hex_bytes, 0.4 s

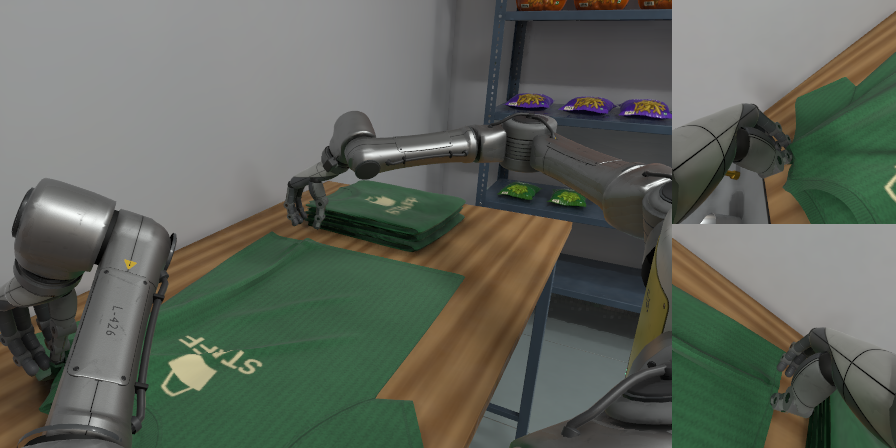R -66 408 1078, -2 100 1, -85 -2 52, 34, tips 14 25 134, 25 76 136, 7 76 136, -12 77 131. L -351 385 541, 0 100 0, 85 0 -52, 0, tips 19 -53 131, 26 -63 136, 6 -59 135, -11 -55 131. Base. Camera 475, 0 36 93, 100 0 0

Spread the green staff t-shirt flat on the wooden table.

8288588987D97FE8019437F97D380080082B8008018348017FF82B8017FC801801800800800FFF800800800800800800800800800800800800800800800
